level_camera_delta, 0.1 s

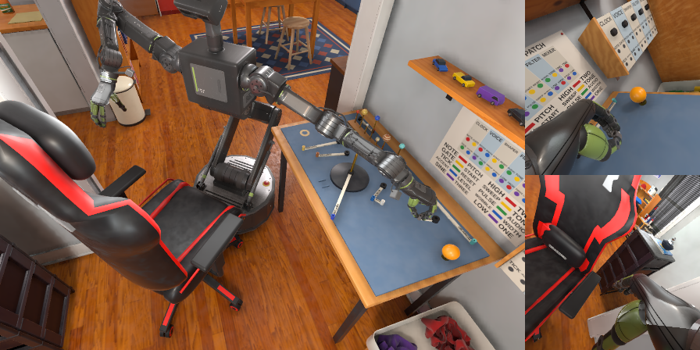R -611 694 956, 0 100 0, -44 0 -90, 96, tips 15 -12 123, 21 106 124, 4 106 125, -13 107 122, -28 104 102. L 541 824 559, 21 97 -15, -91 25 33, 5, tips 16 -36 124, 23 -58 125, 6 -55 125, -10 -40 60, -21 -40 55. Base. Camera 1604, 0 74 67, 100 1 0

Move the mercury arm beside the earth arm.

R500500500t500500500 L470477515500498500495t500486495i499508497m500506497r500499497l500499498 B500500500
